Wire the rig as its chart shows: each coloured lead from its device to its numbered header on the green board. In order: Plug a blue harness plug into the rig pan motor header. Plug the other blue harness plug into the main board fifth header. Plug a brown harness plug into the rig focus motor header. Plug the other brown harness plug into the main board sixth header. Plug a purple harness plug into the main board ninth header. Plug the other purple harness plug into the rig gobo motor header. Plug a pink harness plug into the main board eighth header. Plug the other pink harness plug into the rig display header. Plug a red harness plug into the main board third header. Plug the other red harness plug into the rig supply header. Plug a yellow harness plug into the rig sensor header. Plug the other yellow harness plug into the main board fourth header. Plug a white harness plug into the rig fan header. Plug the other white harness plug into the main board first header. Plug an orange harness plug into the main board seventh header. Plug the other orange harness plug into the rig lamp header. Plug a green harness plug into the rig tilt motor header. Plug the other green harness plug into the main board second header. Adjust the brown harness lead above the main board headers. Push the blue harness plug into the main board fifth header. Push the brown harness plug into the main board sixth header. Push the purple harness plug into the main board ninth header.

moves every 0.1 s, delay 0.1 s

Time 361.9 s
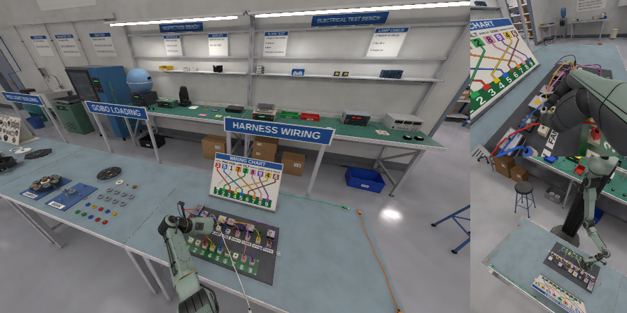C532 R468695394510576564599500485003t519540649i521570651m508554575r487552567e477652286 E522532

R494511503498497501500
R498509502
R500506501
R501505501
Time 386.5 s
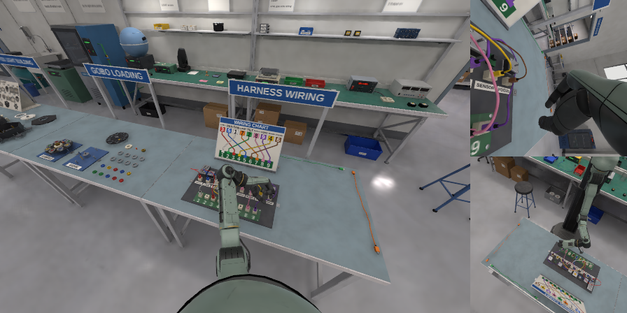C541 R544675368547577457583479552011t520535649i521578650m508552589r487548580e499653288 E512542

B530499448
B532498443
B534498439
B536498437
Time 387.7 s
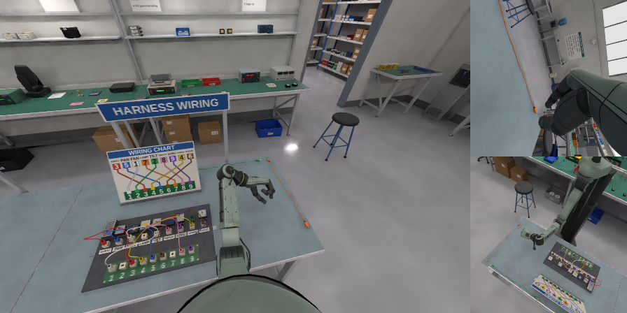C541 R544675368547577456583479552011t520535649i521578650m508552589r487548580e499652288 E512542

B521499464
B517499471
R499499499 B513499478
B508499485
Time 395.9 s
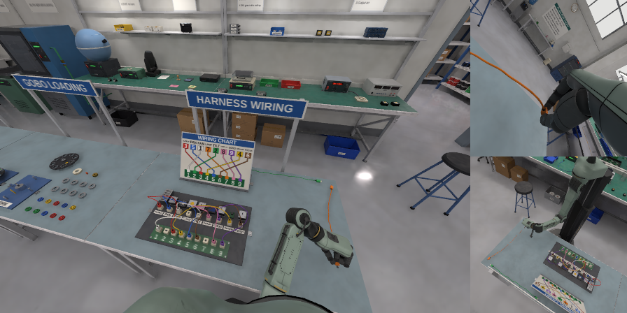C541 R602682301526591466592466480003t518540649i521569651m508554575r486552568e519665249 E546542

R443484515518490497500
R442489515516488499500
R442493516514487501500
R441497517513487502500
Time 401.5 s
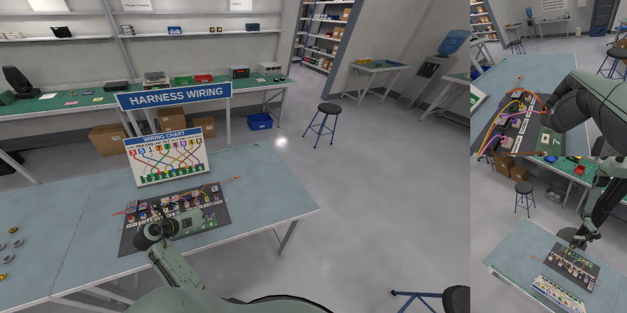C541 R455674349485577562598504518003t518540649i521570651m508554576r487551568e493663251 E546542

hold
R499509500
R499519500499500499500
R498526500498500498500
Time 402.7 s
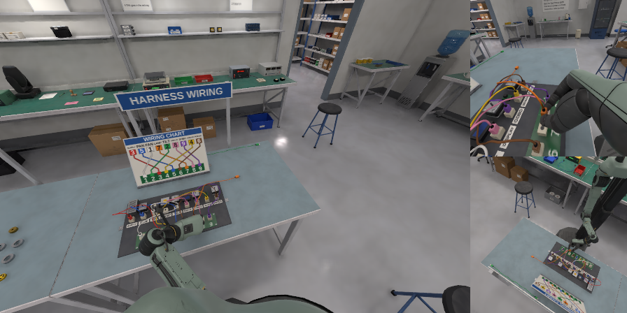C541 R454690349487579560598501519004t518539649i522569650m508554576r486552568e495664250 E546542

hold
hold
R495505500
R491510500501500500500
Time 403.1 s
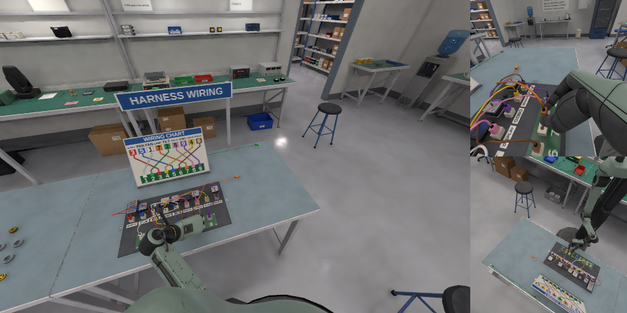C541 R454690349488579560598501519004t518539649i521570650m508554576r486551568e495664250 E546542

R490512500502500501500
R492512501
R497509501
R500506500
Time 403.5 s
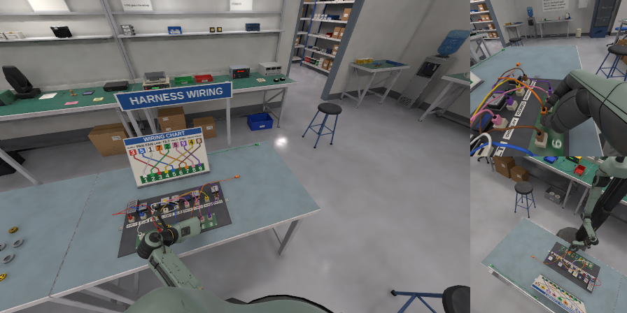C541 R450696350487578561598502518004t518539649i521570650m508554576r486551568e493663251 E546542

R501505500
R502504501
R501503501
R501503501
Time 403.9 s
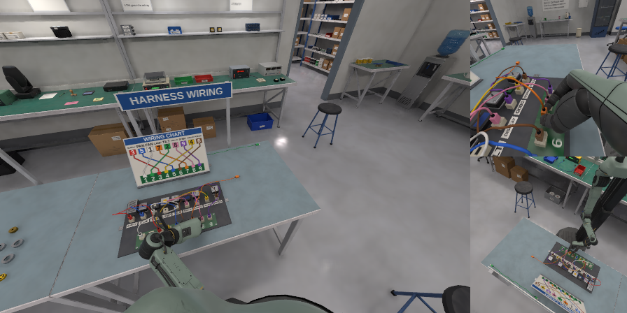C541 R450698350487578561598502519004t518539649i521569650m508554576r486551568e493663251 E546542

R500504501
R500504500t501509498i502490497
R500504500t501511497i502489496
Rt501512497i502487496
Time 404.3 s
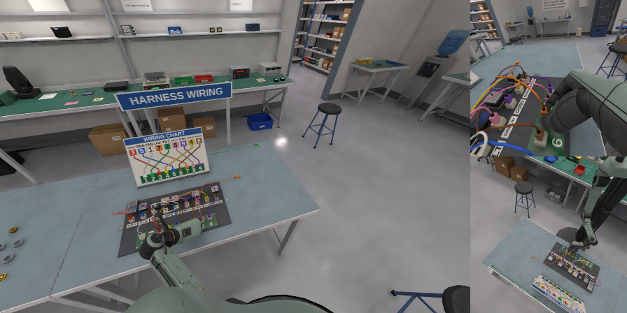C541 R450698350487578561598502519004t519539649i522569650m508554576r486551568e493663251 E546542

R500503501500500500500t501514496i502487495
Rt501516495i502485495m500500499r500501499
Rt502519494i503482493
R500504501t503525491i504477490
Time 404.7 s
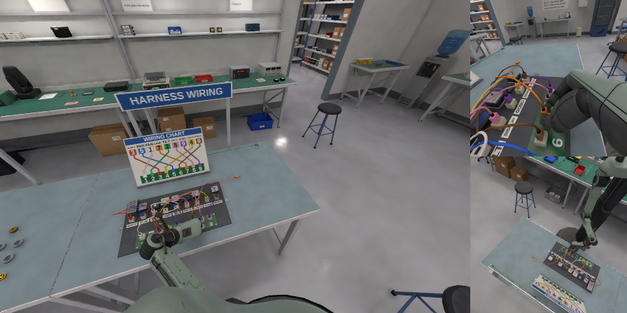C541 R450698350487578562598502519003t518540649i522569650m508554576r486552567e493663251 E546542

R500506501i504476490
R500507501
R501508501
R500510501
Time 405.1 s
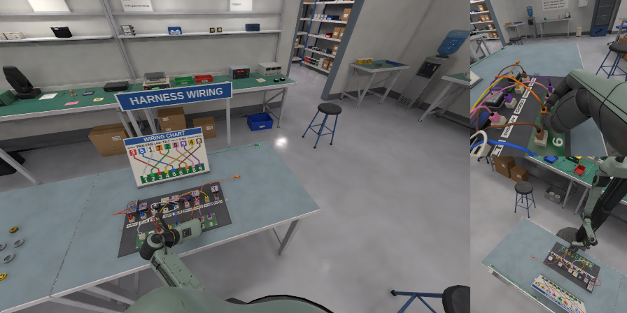C541 R450699351487577562598502519002t518540648i522568650m508554575r486552567e493663251 E546542

R500512501
R500511501
hold
R500507501
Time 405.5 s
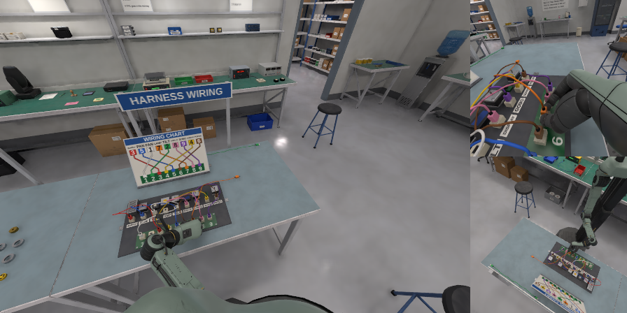C541 R450701351486577562598502519002t519540648i522569650m508554575r486552567e493664251 E546542

R500505501
R500503501
R500501501
hold
hold
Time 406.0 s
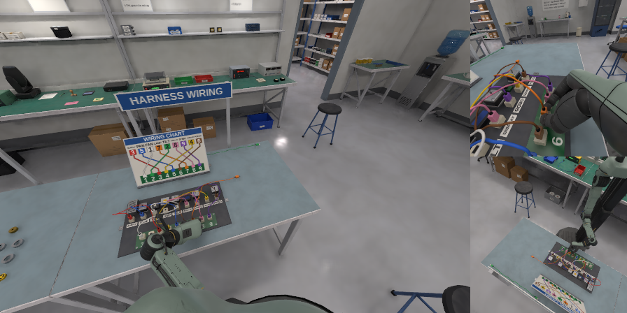C541 R450700350487578562598502519002t518540648i522569650m508554575r486552567e494664251 E546542

Rt503519494i503481493
Rt501506498i501494498
Rt500499500i500501500
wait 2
Rt500499500i500501500
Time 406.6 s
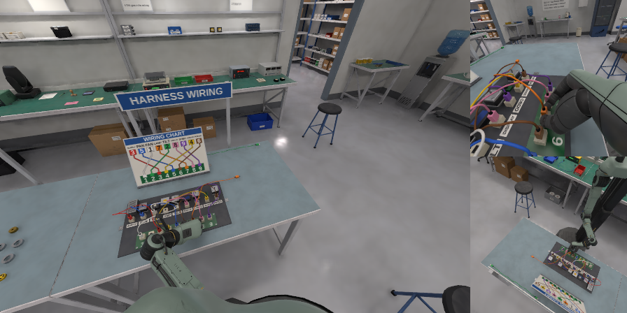C541 R450700350487578561598502519005t518538649i522571650m508554575r486552567e494663250 E546542

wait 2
R501498499
R502489493
R503478487
R504465482t500501500
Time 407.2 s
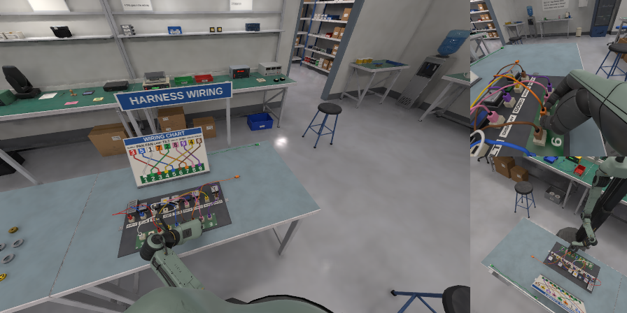C541 R451698349487578561598502519007t518537649i522572650m508554575r486552567e494664250 E546542

R506456483500498499500t501502500i500501500m500499505r500498504
R513458503497492495500i499501500r500497508
R521466526493486491500t501501500m500499509r500497509
R525478542491482488500m500500505r500499507
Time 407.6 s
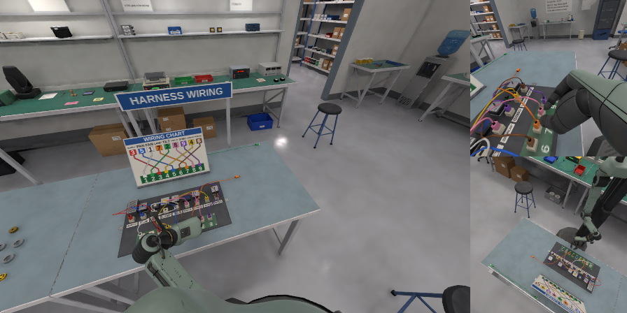C541 R454681345485579559597500524005t518539649i522572650m508553579r487550571e497664248 E546542

R526487549492479485500m499502505r500500505
R526492550493478483500m499500503r500500503
R525495549493478482500m500500503
R524497549493478481500
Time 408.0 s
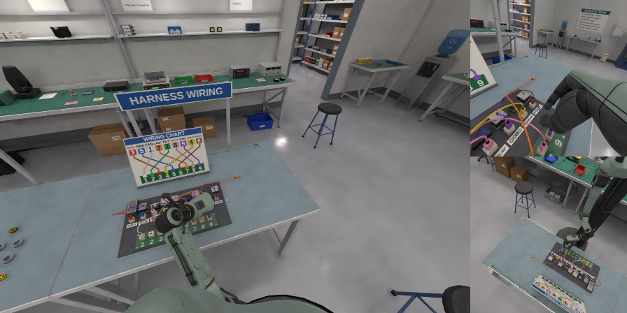C541 R465675364488589543583485553005t519539649i521572650m508554586r487549579e496663256 E546542

R524499550493477479500m500500502
R524500550494477478500
R523500550494476477500m500499501
R523501549494476477500m500499501
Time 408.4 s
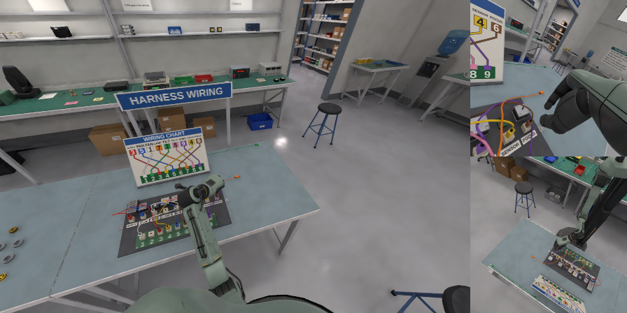C541 R477674385505595530553472580005t519539649i521572650m508553589r487549580e496659268 E546542

R523503548494476477500
R522507547493476477500
R521512545492477476500
R520516542491478478500
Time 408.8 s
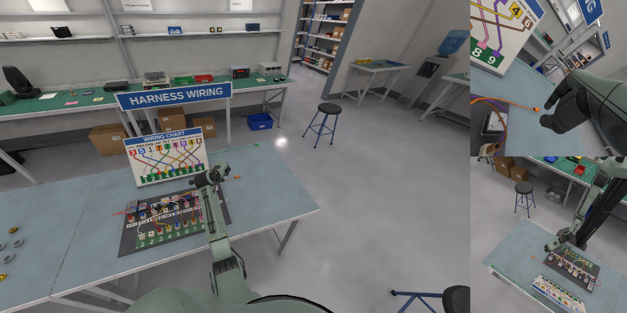C541 R488676406529593524510472595004t519539649i521572650m508552590r487549580e497653283 E546542

R518519539491480480500
R517521535491481482500
R514524529492484486500
R511526524493487489500
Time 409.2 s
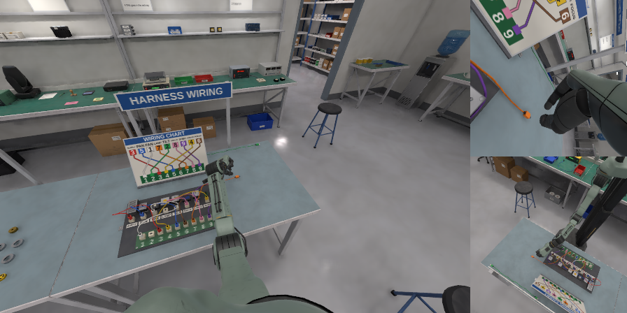C541 R498683423550584523474490596004t519539649i521572650m508552590r487549580e498643298 E546542

R506525514495491493500
R502523504
R499516499
R499506499
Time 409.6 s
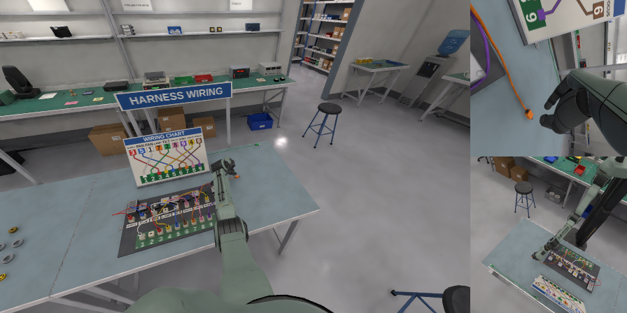C541 R501695430557579523461502592004t519539649i521572650m508552590r487549580e499636306 E546542

hold
hold
R497490497503501500500i500501500
R493476493506502500500t500496500i499505500
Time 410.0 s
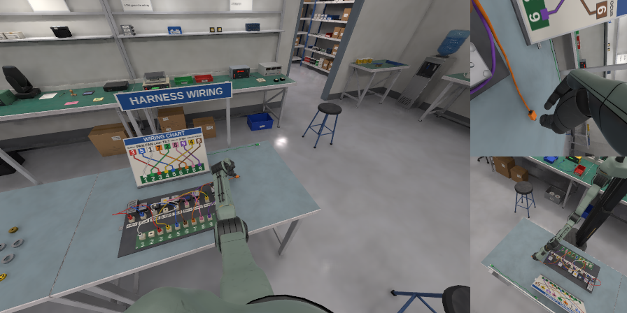C541 R501695430556579523461501592004t519539649i521572650m508552590r487549580e499637306 E546542

R486464487506504500500
R481459483504507499500
R482465484502507498500
R486476489501505498500t501499500
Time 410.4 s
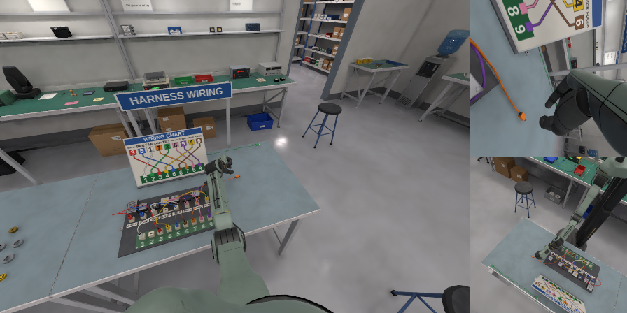C541 R496681425558577526467493594010t519535649i521577650m508552590r487549580e496642299 E546542

R493489495500503499500
R498496499
R501499500499501499500
hold
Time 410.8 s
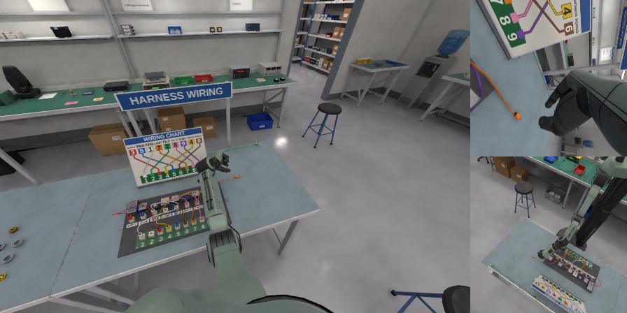C541 R492675422560576524471493595011t520535649i520577650m508552590r487549580e494642298 E546542

hold
hold
hold
B504500500
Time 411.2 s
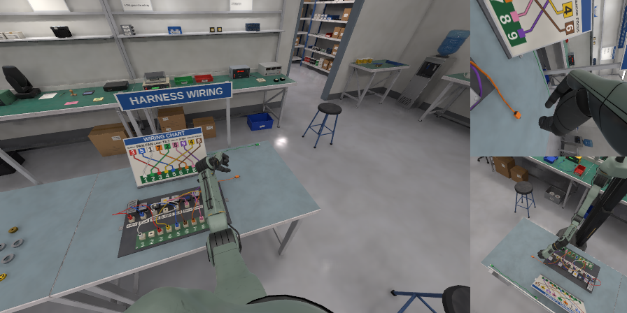C541 R492675422561576523471494596011t520535649i520577650m508552590r487549580e493642299 E546542

B515500500
B528500500
B539500500
B544500499
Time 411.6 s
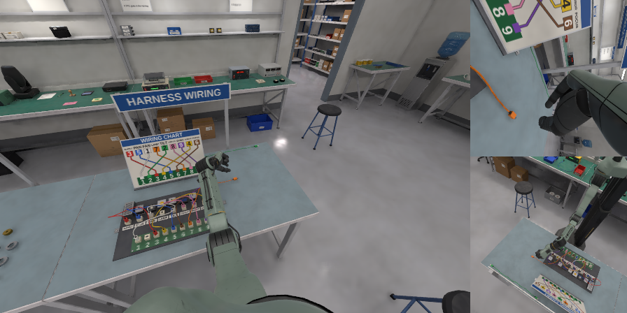C541 R493674422561576524471493596011t520535649i520577650m508552590r487549580e493642298 E546542

B541500499
B532500499
B518500500
hold
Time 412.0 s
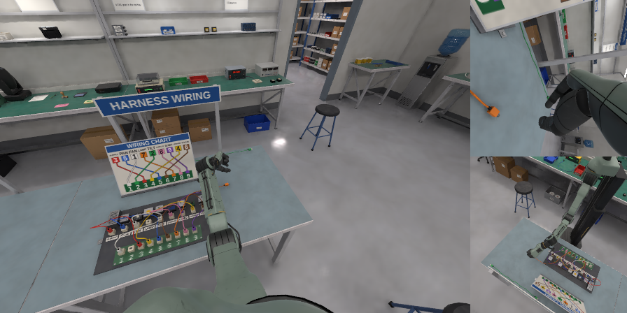C542 R492675422560576523471494596011t520535649i520577650m508552590r487549580e492642297 E546542

hold
hold
hold
hold
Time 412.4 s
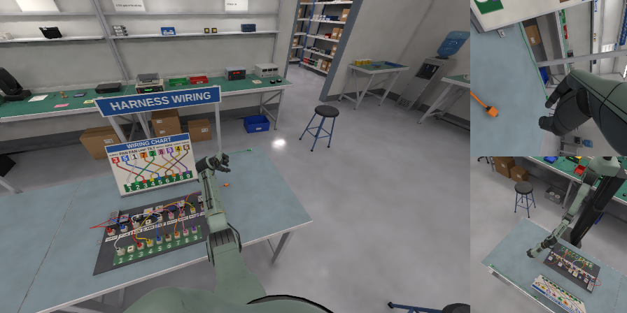C541 R492674422561576523471493596011t520535649i520577650m508552590r487549580e494642299 E546542

hold
hold
hold
hold
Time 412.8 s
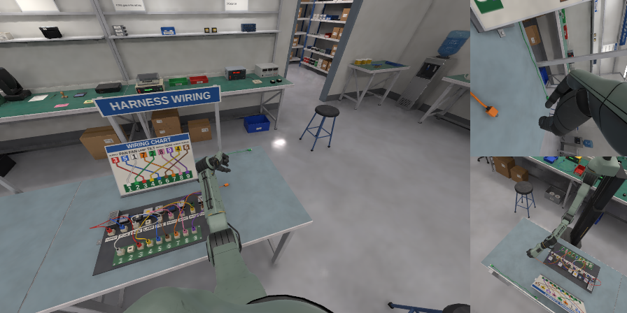C541 R492674422561576523471494596011t520535649i520577650m508552590r487549580e494642299 E546542

hold
R492509492499498500500
R484519484498497499500
R480532481496496498500
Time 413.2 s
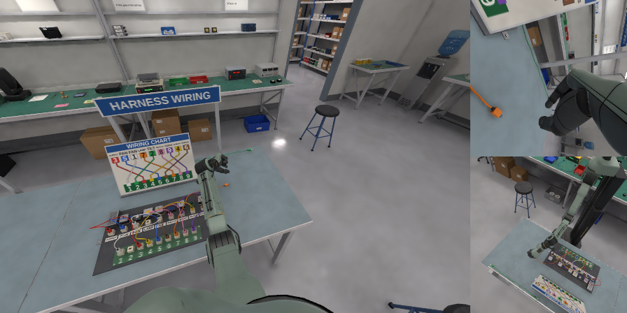C541 R490677419560576523470495595011t520535649i520577650m508552590r487549580e493643297 E546542

R481540483495496498500
R489539489496498499500
R497528497
R500514500
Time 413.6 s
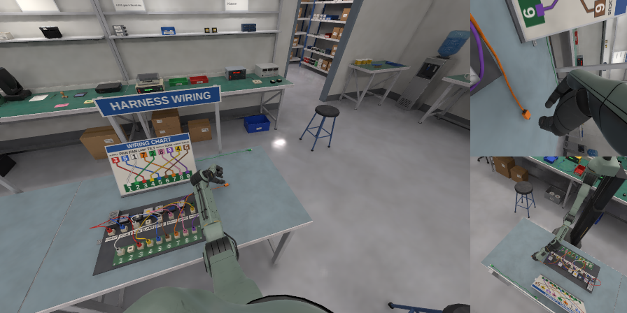C541 R484693414561576522466501594011t520535649i520577650m508552590r487549580e491646293 E546542

R500504500
hold
hold
hold
hold
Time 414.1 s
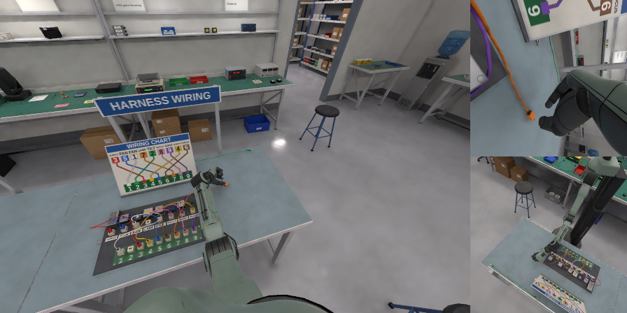C541 R484695414561576522466501594011t520535649i520577650m508552590r487549580e491646293 E546542

R507508502
R513516504
R513520504
R509521503
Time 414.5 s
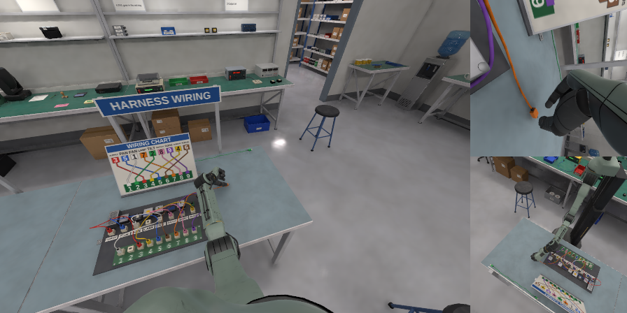C541 R487700415561576521466501594011t520535649i520577650m508552590r487549580e492645294 E546542

R505518501500499500500
R502513500
R500507500
hold
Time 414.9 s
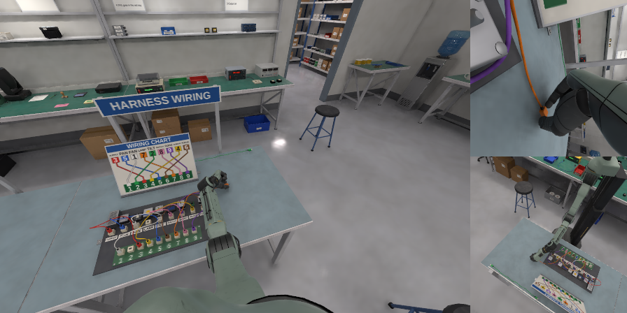C541 R489707416561576522465501594011t520535649i521576650m508552590r487549580e493645296 E546542

hold
R499503499
R499504499499500501500i500502500
hold
hold
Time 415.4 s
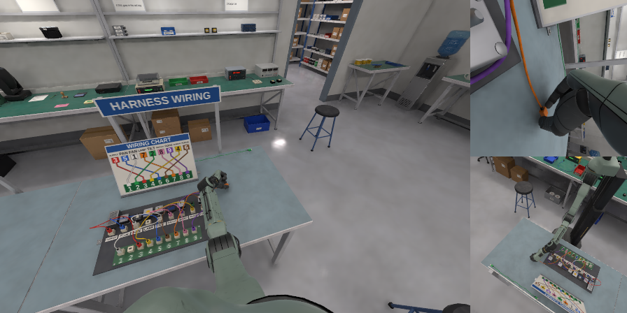C541 R489707416561576522465500594011t520535649i521576650m508552590r487549580e493645296 E546542

Ri500503500
hold
Rt500502500i500501500
Rt500505500i500498501
hold
Rt500504500i500496500
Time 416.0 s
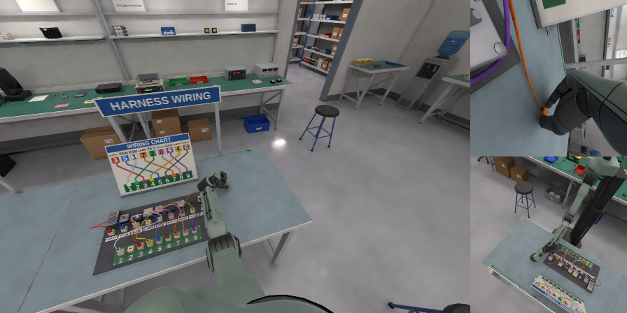C541 R489707416560577522465500594008t520538649i521576650m508552590r487549580e493645296 E546542

Rt500504500i501494500
R499505498499500500500t500504500i501494500
Rt500504500i501493500
R500505498t500502499i501494498
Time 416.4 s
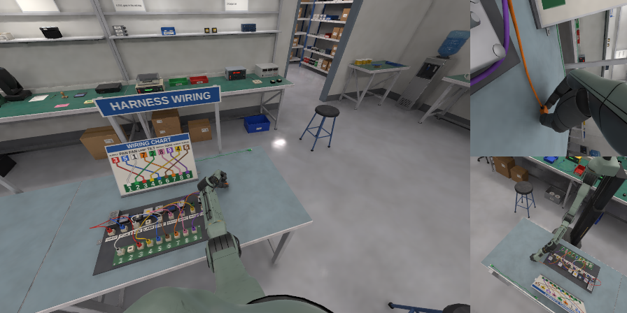C541 R488706417560576523465500594003t520541649i521574651m508552590r487549580e493645296 E546542

Rt501508497i502489496m500500497r500500498
Rt501513495i503483494m500499496r500500496
Rt501514496i503482494
Rm500500496r500500497
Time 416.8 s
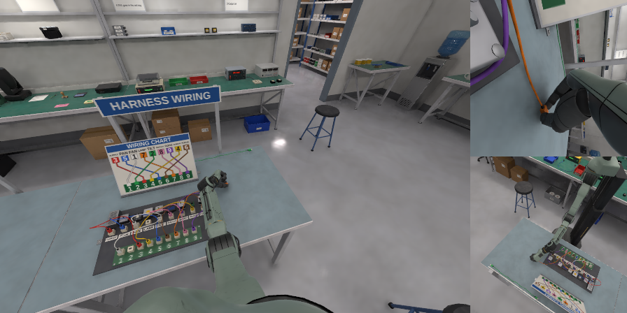C541 R488706417560576523465500594000t520543648i521573651m508552587r487549577e493644296 E546542

Rm500500496r500500497
Rm500500496r500500497
Rm500500496r500501497
Rm500500496r500501497
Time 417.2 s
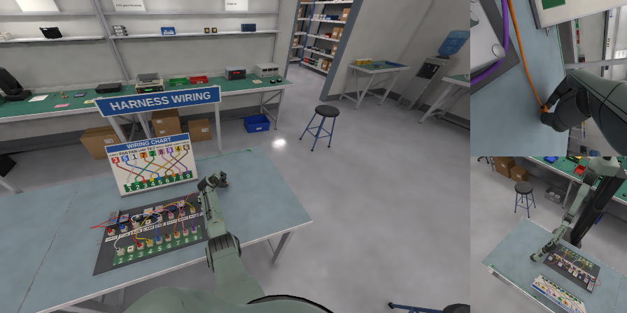C541 R488706417560576523465499594000t519544648i521573651m508552582r487549573e493644296 E546542

hold
Rt502512496m500501497r500501497
hold
hold
R500493496499500500500m500501498r500501498
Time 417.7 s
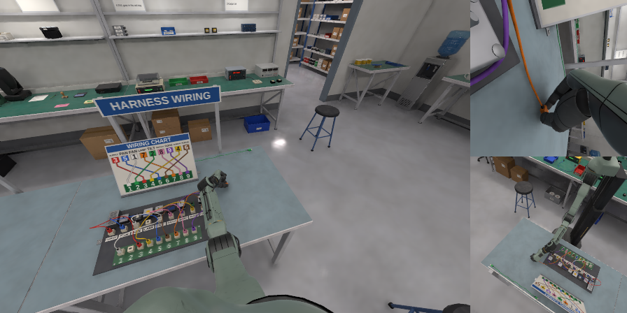C541 R488706417560576523465499594000t520544648i521573651m508553577r487550569e493644296 E546542

R499482493500501501500
R495474488505502505500
R492474480509504508500
R491476472510505510500
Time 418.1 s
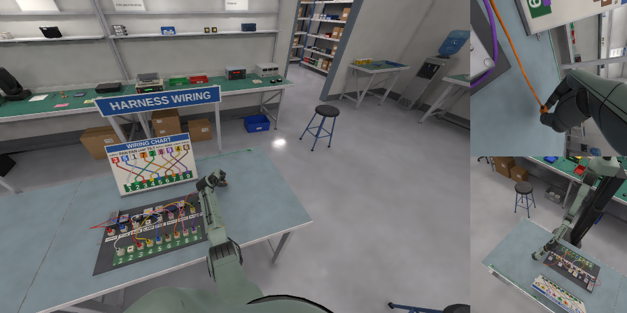C541 R487699412557578525467493594001t520543648i521572650m508554576r487551567e494648290 E546542

R489476469511505511500
R487477466511505512500
R486476462511505514500
R484474457511506517500
